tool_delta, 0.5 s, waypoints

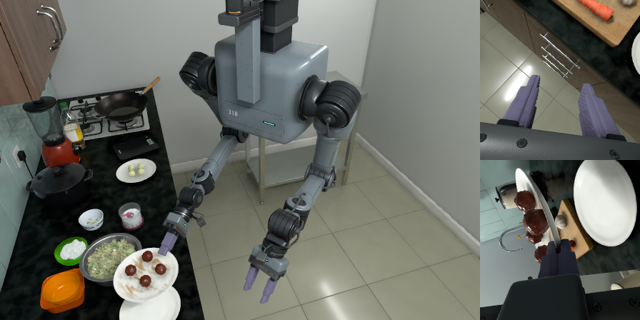R -283 918 765, -39 42 -82, 18 91 37, 4. L 17 862 572, -37 84 -40, -74 0 67, 49. Base. Camera 1088, -2 58 81, 100 3 0

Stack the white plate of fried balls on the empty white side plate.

R498564539497500500496 L500500500
